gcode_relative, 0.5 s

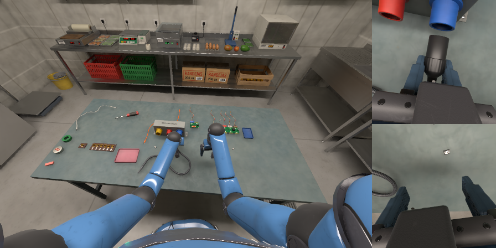R 494 -183 133, 0 0 -100, 0 -100 0, 94. L 622 10 66, 43 -6 -90, -16 -99 0, 33. Base. Camera 104 -6 874, 65 -5 -76, -8 -100 0

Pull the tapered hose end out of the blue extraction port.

T1 G91 G1 X-0.2 Y-0.1 Z0.4
T2 G91 G1 X-23.6 Y79.1 Z0.1 A0.0 B0.0 C0.0 S0.2
M100 (base) 0.8 -0.1 0.0
